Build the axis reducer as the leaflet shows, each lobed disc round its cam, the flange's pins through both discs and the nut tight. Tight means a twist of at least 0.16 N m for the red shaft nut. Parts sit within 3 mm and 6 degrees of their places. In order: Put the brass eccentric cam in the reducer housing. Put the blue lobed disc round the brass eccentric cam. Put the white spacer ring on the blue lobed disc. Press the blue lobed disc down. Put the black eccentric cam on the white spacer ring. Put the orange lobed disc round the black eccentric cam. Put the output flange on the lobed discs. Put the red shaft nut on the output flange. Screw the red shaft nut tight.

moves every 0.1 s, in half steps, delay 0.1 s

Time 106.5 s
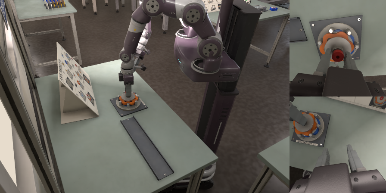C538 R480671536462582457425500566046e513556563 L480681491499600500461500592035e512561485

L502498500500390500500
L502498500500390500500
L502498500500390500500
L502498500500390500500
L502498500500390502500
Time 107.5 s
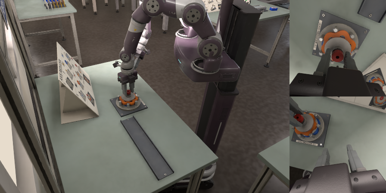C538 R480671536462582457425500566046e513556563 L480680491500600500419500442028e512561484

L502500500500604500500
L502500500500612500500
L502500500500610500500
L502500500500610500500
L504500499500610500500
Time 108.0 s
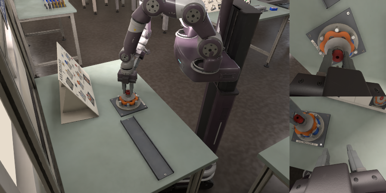C538 R480671536462582457425500566046e513556563 L480680491500600500407500537028e512561485

L504500499500610500500
L504500499500610500500
L504500499500610500500
L504500499502610500500
L504500499502610500500
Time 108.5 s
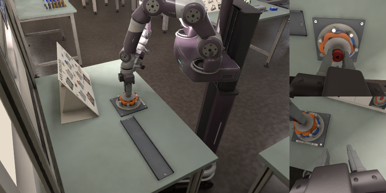C538 R480671536462582457425500566046e513556563 L480681491499600500485500599028e512561485

L504500499500610500500
L504500499500610500500
L504500497500610498500
L504498497500612498500
L504498497500612500500
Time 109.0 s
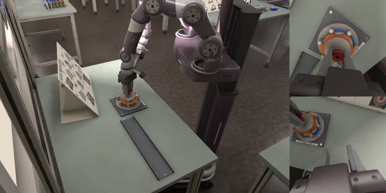C538 R480671536462582457425500566046e513556563 L480681491499600500584501554028e512562485

L504498497500610500500
L504500497500608498500
L504500497500610498500
L504500497500610500500
L504500497500610500500
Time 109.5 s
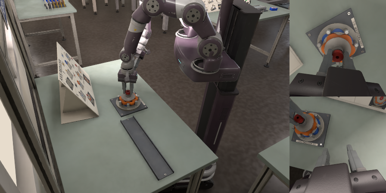C538 R480671536462582457425500566046e513556563 L480681491499600500594501465028e512561485

L502500498500610498500
L502500498500612500500
L502500498500610500500
L502498498500600500500
L502498498500564500500
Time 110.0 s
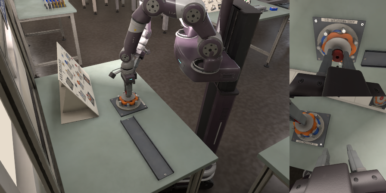C538 R480671536462582457425500566046e513556563 L480681491500600500520500402028e512562484

hold
L502498498500504500500
hold
hold
L502498498500454500510
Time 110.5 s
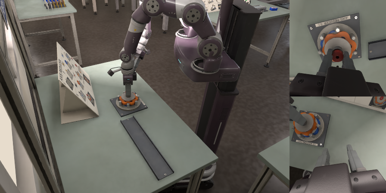C538 R480671536462582457425500566046e513556563 L480681491500600500514500401028e512562484

L502498498500406500508
L502498498498390500500
L502498500498390500500
L502500502500390500500
L502500500500390500500
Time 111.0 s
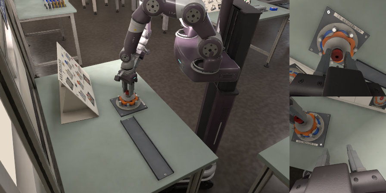C538 R480671536462582457425500566046e513556563 L480681491500600500587500451036e512562485

L502498500500390500500
L500498500500390500500
L502498500500392500500
L502498500500390500500
L502498500500390500500
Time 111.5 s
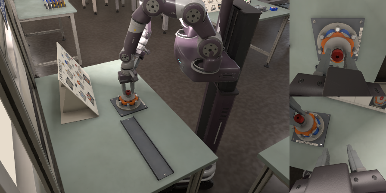C538 R480671536462582457425500566046e513556563 L480681491500600500581500559036e512562484

L502498500500390500500
L502498500500390500500
L502498500500390500500
L502498500500390500500
L502500500500390500500
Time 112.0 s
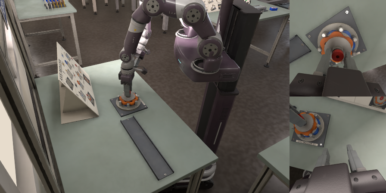C538 R480671536462582457425500566046e513556563 L480681491500600500490500599036e512562485

L502500500500390500500
L502498500500392500500
L502498500500392500500
L502498500500390500500
L502498500500390500500
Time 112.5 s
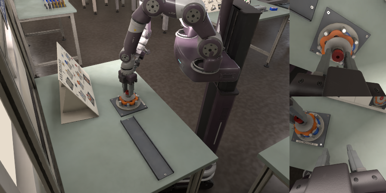C538 R480671536462582457425500566046e513556563 L480681491500600500414500552036e512562485

L502498500500390500500
L502498500498390500500
L502498500498390500500
L502498500500390502500
L502498500500406502483
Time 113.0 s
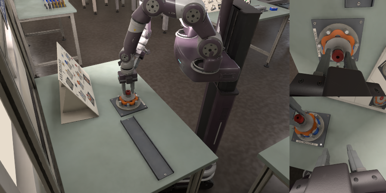C538 R480671536462582457425500566046e513556563 L480681491500600500417500445036e512562485

L502500500500480500500
L502500500500562500500
L502500500500602500500
L502500500500610500500
L502500500500608500500
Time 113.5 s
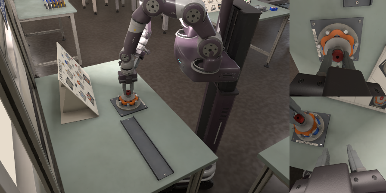C538 R480671536462582457425500566046e513556563 L480681491500600500400500495028e512562485

L502500500500608500500
L504500499500610500500
L504500499500608500500
L504500499500608500500
L504500499500606500500
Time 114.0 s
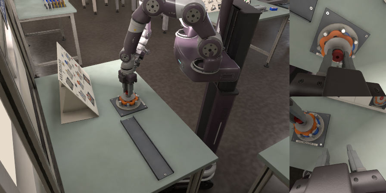C538 R480671536462582457425500566046e513556563 L480681491499600500443500582028e512562485

L504500499500608498500
L504500499500608498500
L504500499500608500500
L504500499500606500500
L504500497500608498500
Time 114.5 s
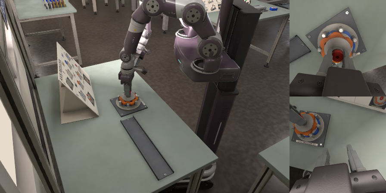C538 R480671536462582457425500566046e513556563 L480681491499600500540500592028e512562485

L504500497500608498500
L504500497500608500500
L504500497500606500500
L504500497500608498500
L504500497500608498500
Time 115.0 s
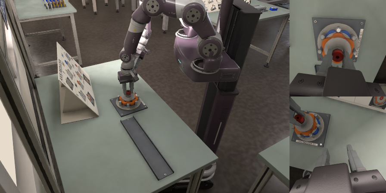C538 R480671536462582457425500566046e513556563 L480681491499600500599500515028e512562485

L504500497500608500500
L504500497500606500500
L504500497500608500500
L502500498500602500500
L502500498500564500500
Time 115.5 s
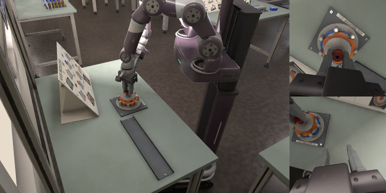C538 R480671536462582457425500566046e513556563 L480681491500600500567500426029e512562484

L502500498500524500500
hold
hold
L504498499500530500500
L504498499500560500500
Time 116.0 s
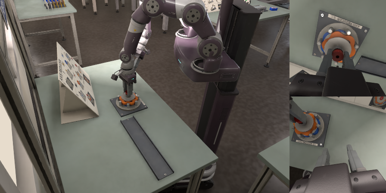C538 R480671536462582457425500566046e513556563 L480681491500600500553500415029e512562484

L504498497500570500500
L502498498500566500500
L502498498500544500500
hold
hold
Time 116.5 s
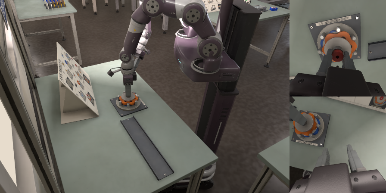C538 R480671536462582457425500566046e513556563 L480681491500600500511500401029e512562484

hold
L504498497500502500521
L504494497
L504482497
L502468500
L508446499
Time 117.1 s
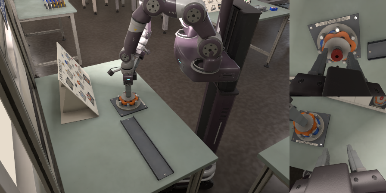C538 R480671536462582457425500566046e513556563 L481678491500600500511500401050e513559484

L518428497
L543430492
L565440487
L575448485
L571456486
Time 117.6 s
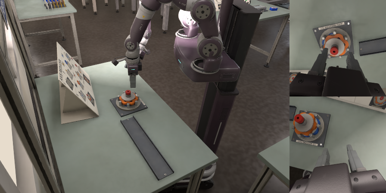C538 R480671536462582456425500566046e513556563 L493661488499600500510500401050e527543481

L557466488
L537478493
L520490497
hold
hold
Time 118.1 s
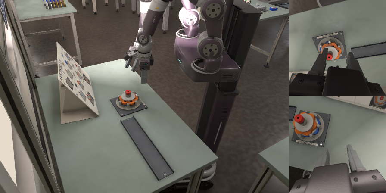C538 R480671536462582457425500566046e513556563 L501656487499600500510500401050e535538480

hold
hold
hold
hold
hold
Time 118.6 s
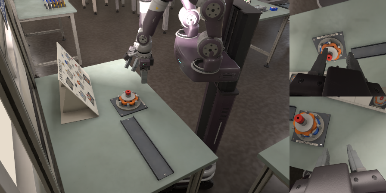C538 R480671536462582457425500566046e513556563 L501656487500600500511500401050e535538480

hold
hold
hold
hold
hold
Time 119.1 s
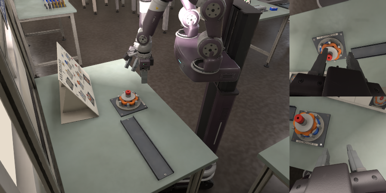C538 R480671536462582457425500566046e513556563 L501656487500600500511500401050e535538480

done
